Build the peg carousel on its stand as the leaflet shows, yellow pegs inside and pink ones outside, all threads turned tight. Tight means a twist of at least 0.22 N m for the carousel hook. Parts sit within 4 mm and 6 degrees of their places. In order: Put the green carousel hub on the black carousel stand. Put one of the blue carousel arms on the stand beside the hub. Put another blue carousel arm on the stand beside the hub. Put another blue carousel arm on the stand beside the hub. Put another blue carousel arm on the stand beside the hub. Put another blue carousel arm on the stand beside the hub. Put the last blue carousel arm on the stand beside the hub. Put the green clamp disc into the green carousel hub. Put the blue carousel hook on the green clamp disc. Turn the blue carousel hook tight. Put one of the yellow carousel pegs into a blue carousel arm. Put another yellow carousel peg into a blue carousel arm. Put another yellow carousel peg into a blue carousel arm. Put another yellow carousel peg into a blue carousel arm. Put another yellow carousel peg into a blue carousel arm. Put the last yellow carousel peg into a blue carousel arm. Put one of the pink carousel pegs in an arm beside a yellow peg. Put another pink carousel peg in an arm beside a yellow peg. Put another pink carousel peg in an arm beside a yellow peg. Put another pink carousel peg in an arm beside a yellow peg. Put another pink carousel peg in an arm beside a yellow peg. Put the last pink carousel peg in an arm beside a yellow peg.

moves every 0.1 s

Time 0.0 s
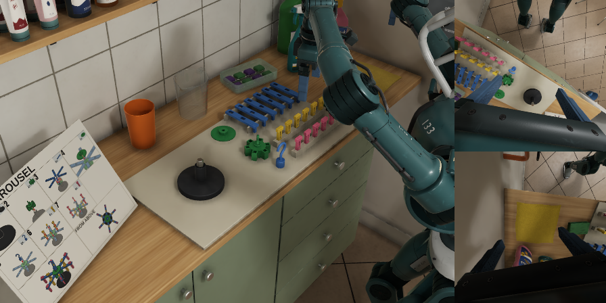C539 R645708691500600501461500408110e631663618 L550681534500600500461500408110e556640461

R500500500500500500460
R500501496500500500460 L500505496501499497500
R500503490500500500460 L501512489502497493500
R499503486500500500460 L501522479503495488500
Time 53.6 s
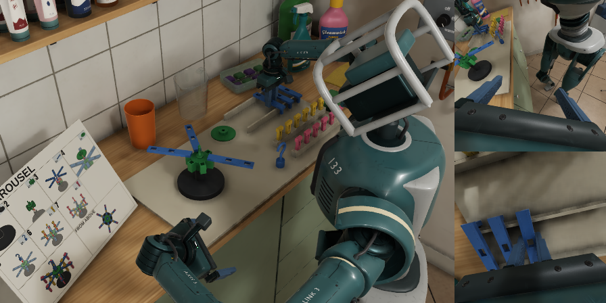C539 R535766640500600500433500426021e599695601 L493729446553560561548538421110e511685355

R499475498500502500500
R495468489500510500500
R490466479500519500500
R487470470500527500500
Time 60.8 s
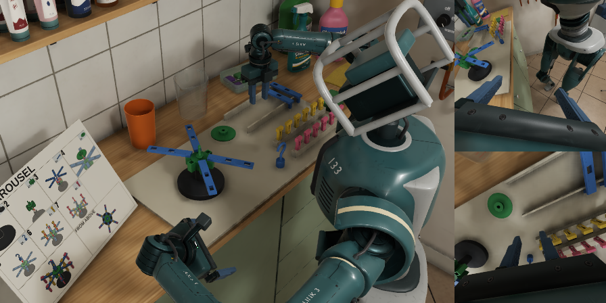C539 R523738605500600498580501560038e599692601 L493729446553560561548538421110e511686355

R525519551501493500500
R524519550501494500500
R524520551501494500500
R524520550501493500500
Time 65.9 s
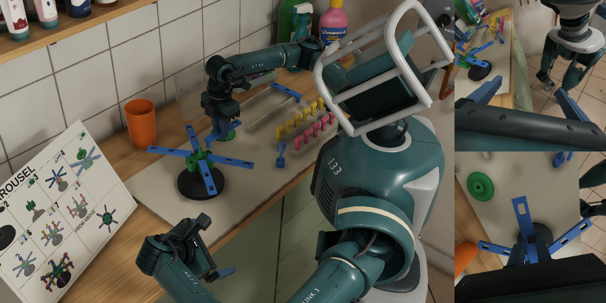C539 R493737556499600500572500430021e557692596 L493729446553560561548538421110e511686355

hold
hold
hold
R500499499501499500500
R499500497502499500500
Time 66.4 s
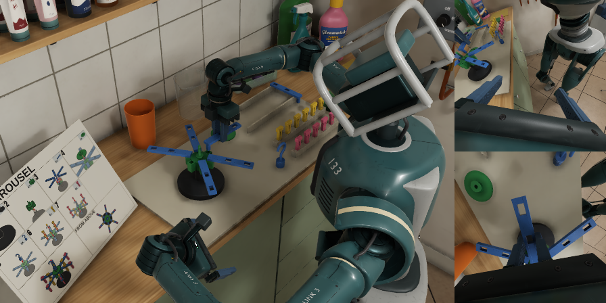C539 R493739556499600500571501430021e557692596 L493729446553560561548538421110e511686355

R499503498
R499507500
R500513501
R500517501e500502501
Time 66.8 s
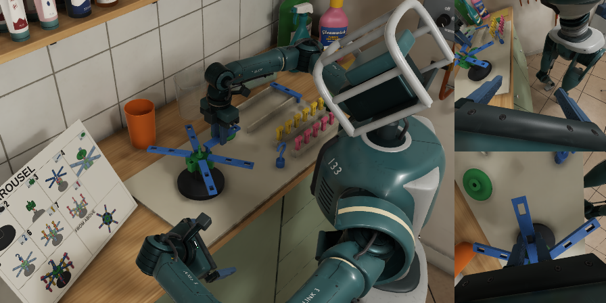C539 R492742555499600502572502430021e557693595 L493729446553560561548538421110e511686355

R500513500
R500507500
hold
hold
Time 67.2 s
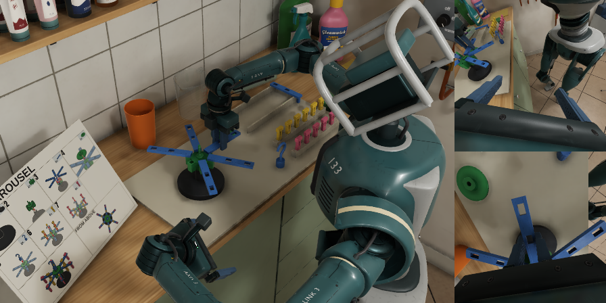C539 R492746555499600501572502430021e557693595 L493729446553560561548538421110e511685355

R500500500501500499500
hold
R500501500500500500517
hold
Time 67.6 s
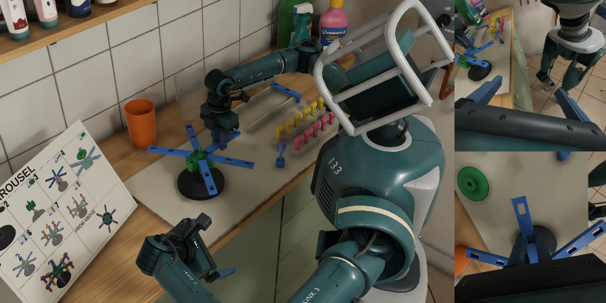C539 R492746555499600502572502430022e557693595 L493729446553560561548538421110e511685355

hold
hold
hold
hold
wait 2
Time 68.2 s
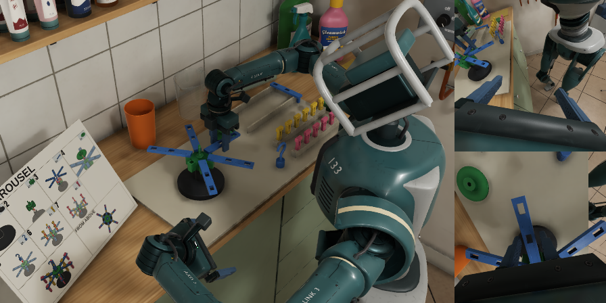C539 R492746555499600502572502430038e557693595 L493729446553560561548538421110e511685355

R500488500
R501477502500499500500
R507470512500494500500
R514471524500489500500
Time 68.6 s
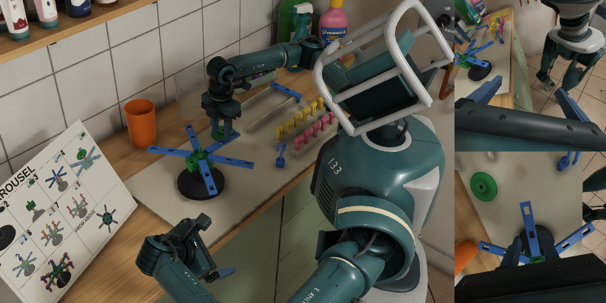C539 R494736559499600502576502435038e558691596 L493729446553560561548538421110e511685355

R522481536500484500500
R527494545500480499500
R529499548499478499500
R529500549499478500500
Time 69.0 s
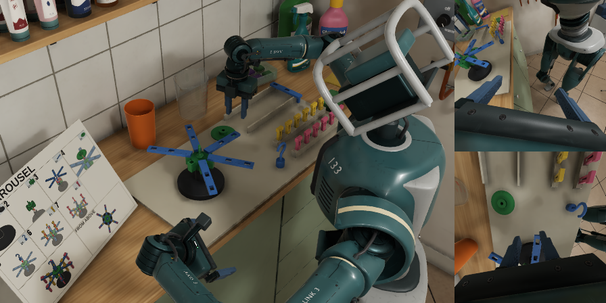C539 R506733579499600500592501461038e575691601 L493729446553560561548538421110e511685355

R529500548500478500500
R529500548501478499500
R529502549500478499500
R529503549500477500500
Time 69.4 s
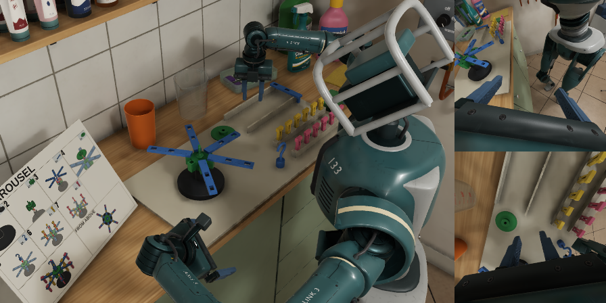C539 R517733598499600500599501489038e592692602 L493729446553560561548538421110e511685355

R529506548500478500500
R529510548500478500500
R528514547500478500500
R528517546501479500500
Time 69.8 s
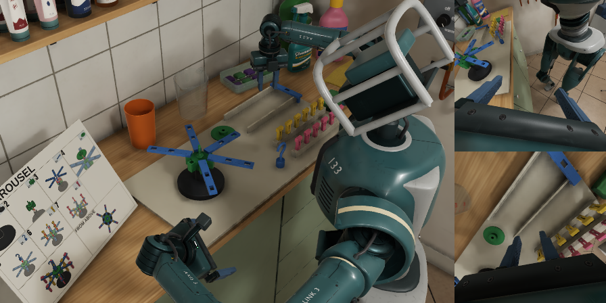C539 R531738622499600499596501527038e603692601 L493729446553560561548538421110e511685355

R527519545501479499500
R527521545501479499500
R527522545500479500500
R527522545500479500500
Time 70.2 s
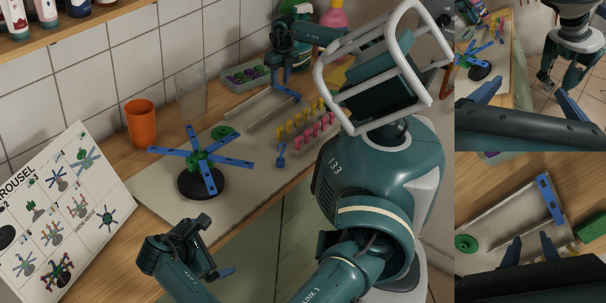C539 R543748643500600499583501556038e606692600 L493729446553560561548538421110e511685355

R525523543501480500500
R522523537501482500500
R516523526501487500500
R508520514501493500500
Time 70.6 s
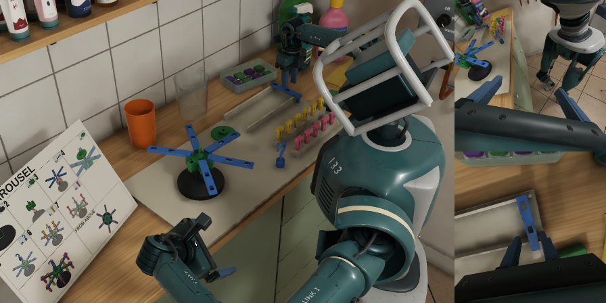C539 R552758657500600499568501573038e602693601 L493729446553560561548538421110e511685355

R502512505
R499504501
hold
hold
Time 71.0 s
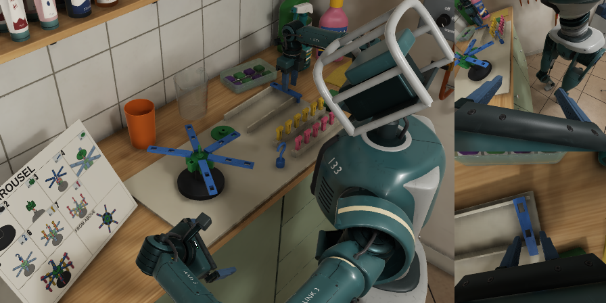C539 R552760657500600500568500574038e601694601 L493729446553560561548538421110e511685355

R498506499
R498512498
R498515498
R499513499
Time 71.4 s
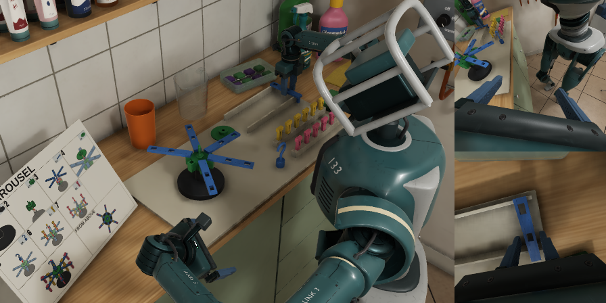C539 R551765657500600500568500574038e600695601 L493729446553560561548538421110e511685355

R500507500
hold
R500500500
R500500500500499500462
hold
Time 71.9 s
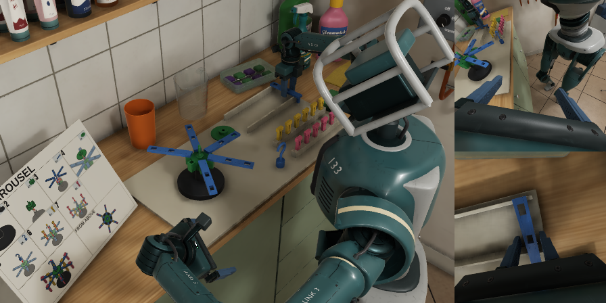C539 R551766657500600500567500574033e600695601 L493729446553560561548538421110e511685355

hold
hold
hold
hold
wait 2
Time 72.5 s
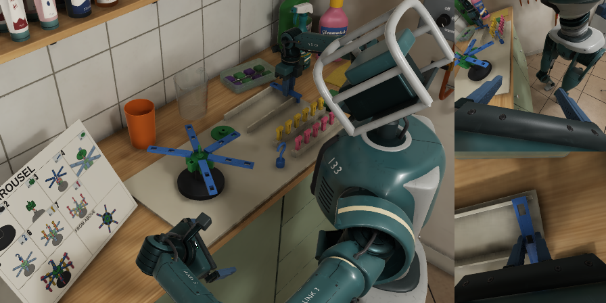C539 R551766657500600500567500574021e600695601 L493729446553560561548538421110e511685355

R500488500
R499476498
R493469489500497500500
R485467478499493500500
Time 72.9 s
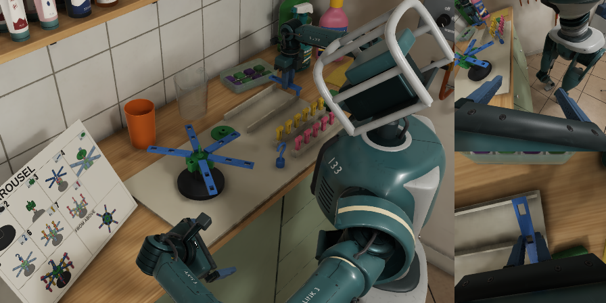C539 R549755653500600500564500577021e603693601 L493729446553560561548538421110e511685355

R477471467499489499500
R472476460500486499500
R470477456500485500500
R469477454499485500500
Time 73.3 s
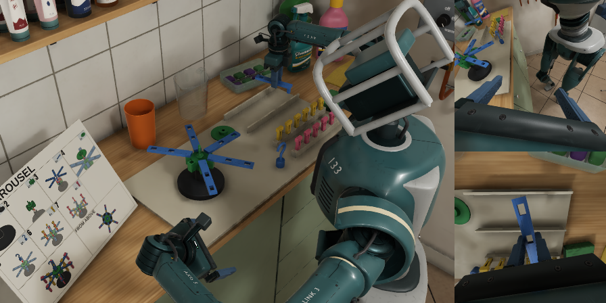C539 R537744635500600500547499588021e605692600 L493729446553560561548538421110e511685355

R470478455499485500500
R469478456499485500500
R469478455499485500500
R469480455499485500500
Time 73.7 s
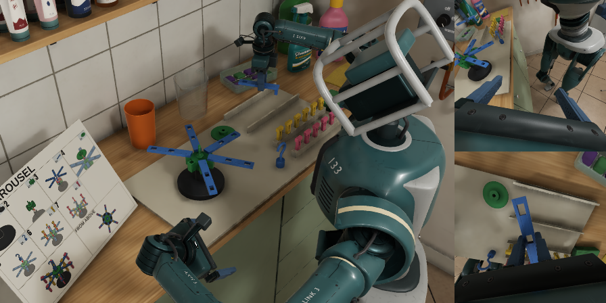C539 R524734615500600500525500597021e598693601 L493729446553560561548538421110e511685355

R468483455499484500500
R467486453499484500500e467497501 Le500500501
R467491452500484499500
R467494452500483500500
